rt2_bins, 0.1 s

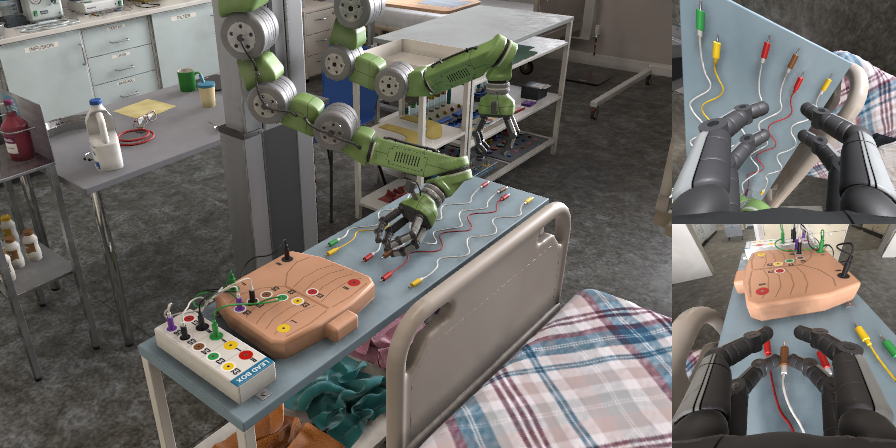R 497 -183 60, -9 -88 -47, -99 12 -2, 22, tips 18 -19 147, 18 19 147, -18 11 145, -18 -11 145. L 487 283 151, 8 -8 -99, 93 36 5, 34, tips 18 26 147, 18 -25 147, -18 -25 146, -18 25 147. Base. Camera 1345 -1234 855, -61 63 -48, 73 68 -3

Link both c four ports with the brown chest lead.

0 127 127 136 147 123 124 209 128 128 128 128 128 128 128 128 128 128 128 128 128 125 123 148 132 123 178 128 128 128 128 128 128 128 128 128 128 128 128 128 128 128
